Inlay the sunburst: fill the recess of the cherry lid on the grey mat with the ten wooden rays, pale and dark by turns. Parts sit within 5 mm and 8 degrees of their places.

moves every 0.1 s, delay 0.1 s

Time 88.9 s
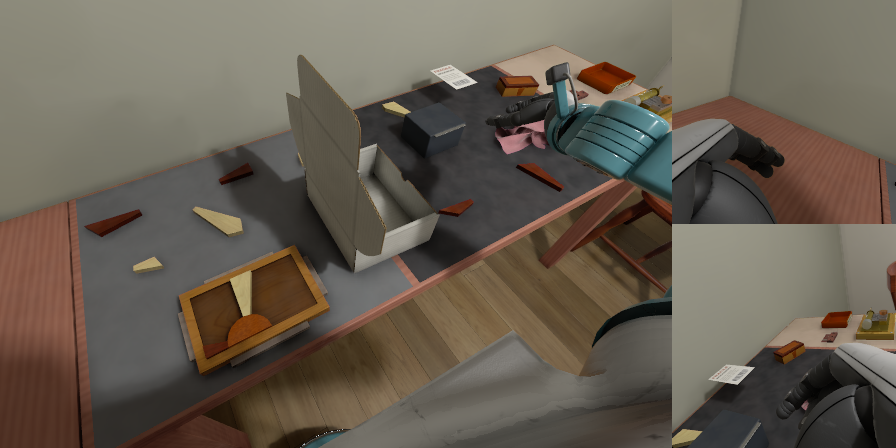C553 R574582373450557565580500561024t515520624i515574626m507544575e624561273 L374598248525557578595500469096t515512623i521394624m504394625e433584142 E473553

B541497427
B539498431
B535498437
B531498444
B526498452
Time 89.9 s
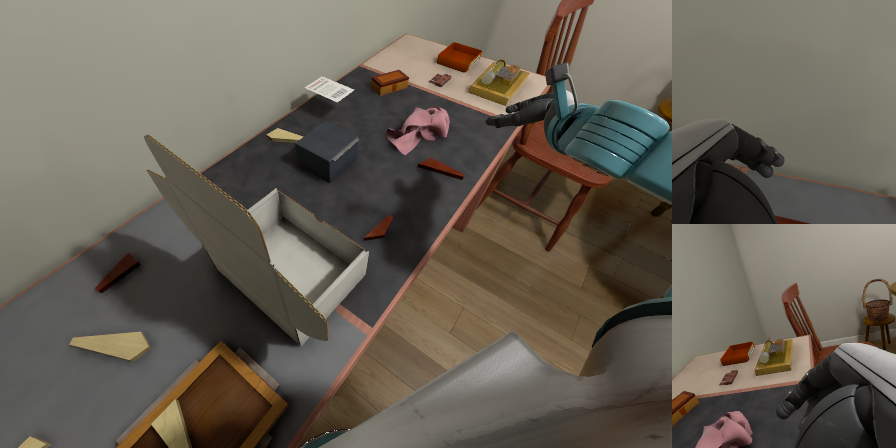C553 R574583373450557565580500560024t515520624i515574626m507544575e625561272 L374598248525557578595500469096t515512623i521394624m504394625e430583146 E473553

hold
hold
hold
hold
hold
E507505
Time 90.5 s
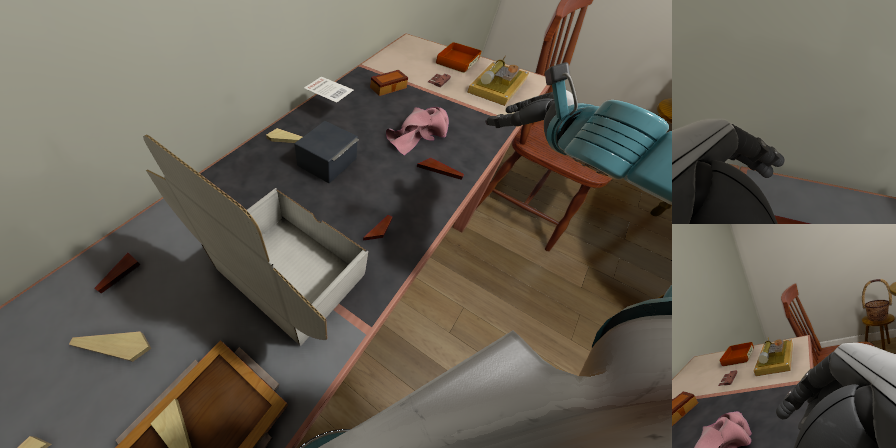C553 R574583373450557565580500560024t515520624i515574626m507544575e625561272 L374598248525557578595500469096t515512623i521394624m504394625e429584146 E473553

E528520
E554538
E570550
E565546
hold
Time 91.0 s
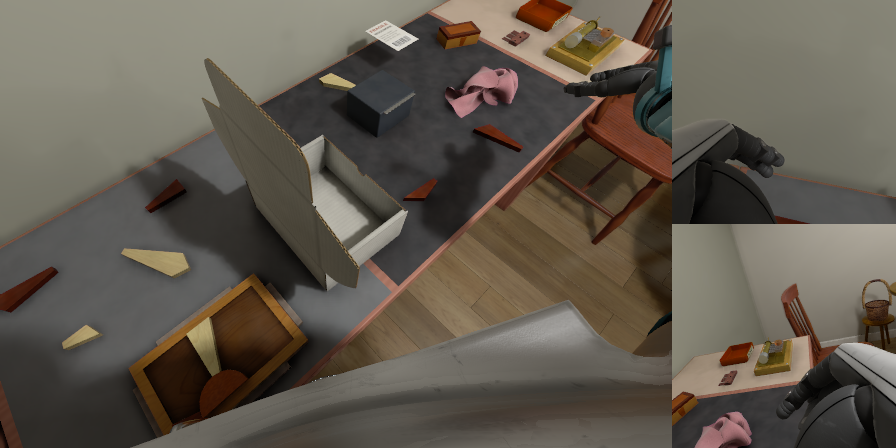C562 R603580357466557574591500542024t515520624i515574626m507544575e631558246 L380596277541557571586500450096t515512623i521394624m504394625e413581166 E485562

hold
hold
hold
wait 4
Li499500500m500510500
Li497500500m500534493
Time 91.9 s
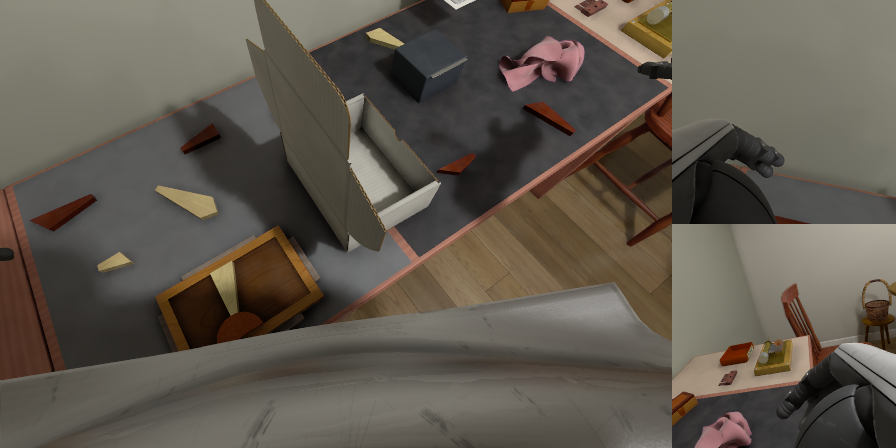C566 R615579347474557578595500532024t515520624i515574626m507544575e631557234 L385594291549557566581500441096t515512623i521394624m504394625e406580177 E491566

Li495500500m501554471
Li495500500m502548457
Lm502525463
hold
Lm500502493
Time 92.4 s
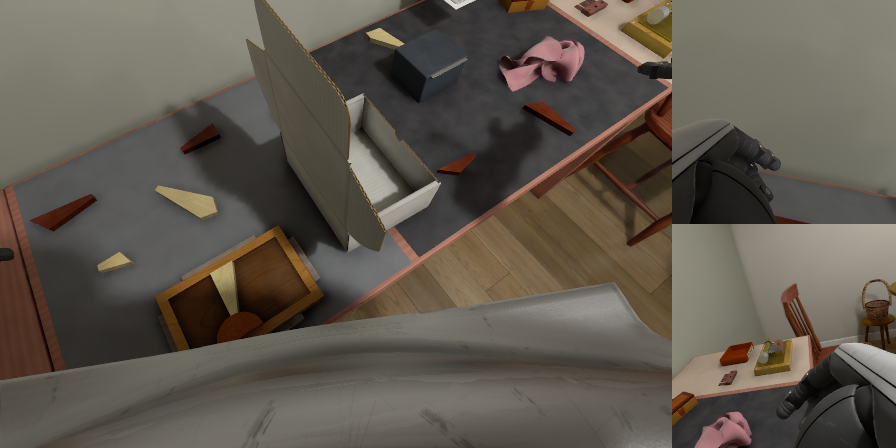C566 R615579347474557578595500532024t515520624i515574626m507544575e631557234 L385594291549557566581500441072t515512623i515395624m506455585e406580177 E491566

Lm500500494
L500501500t500498501i500508502m500500496
L502506499500503500500t500492502i500514502
L505513497499507501500t500488501i500516501
L508522496499510501500t500487501i500511500
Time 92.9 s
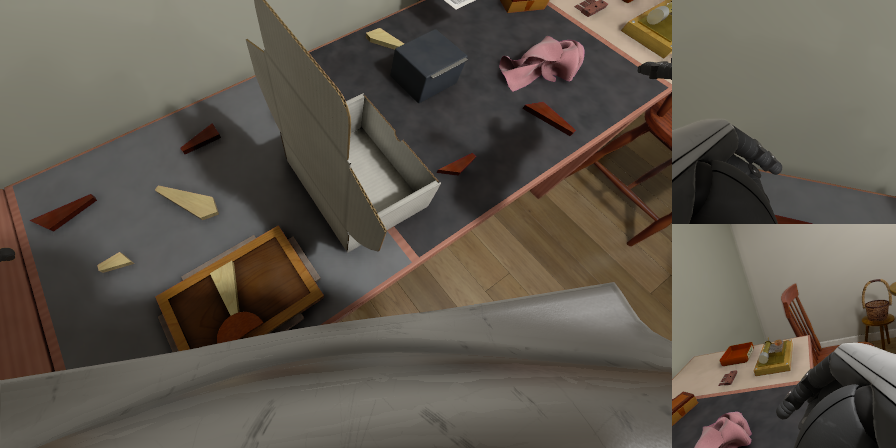C566 R615579347474557578595500532024t515520624i515574626m507544575e631557234 L386596291550557565579500439062t515508624i515406626m506456575e405578176 E491566

L510528495499513501500i500510500
L511531495499515502500i500511500
L511533495499516502500t500497498i500511500
L511533496499516502500t500493499i500512500
L510531497499515502500t500490500i500505500
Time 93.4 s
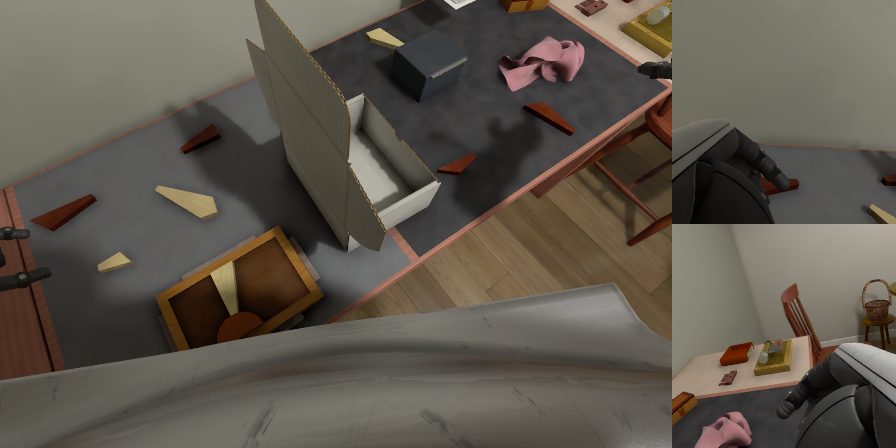C566 R615579347474557578595500532024t515520624i515574626m507544575e631557234 L392612288563560549561501421040t515495625i515424626m506456575e401577178 E491566

L507526498499512502500t500489500i500506500
L504519498500509501500t500489500
L502510499500505501500t500490500
Lt500498500i500505499
L500500500t501487497i502516496m500500497
